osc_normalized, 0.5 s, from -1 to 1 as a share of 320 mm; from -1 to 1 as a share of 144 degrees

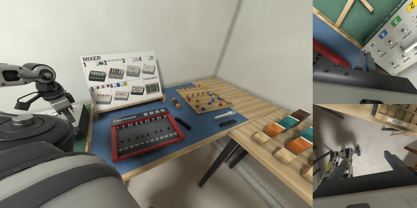R 294 -407 248, 0 0 -100, 0 -100 0, 110. L 114 556 124, 0 0 -100, -1 100 0, 8. Base. Head 40 37. Camera 106 56 457, 61 51 -61, 64 -77 0

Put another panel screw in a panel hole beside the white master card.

[0.000, 0.000, 0.000, 0.000, 0.000, 0.000, -1.00, 0.005, 0.002, -0.059, 0.000, 0.000, 0.000, 1.00, 0.000, 0.000, 0.000, 0.000, 0.000]
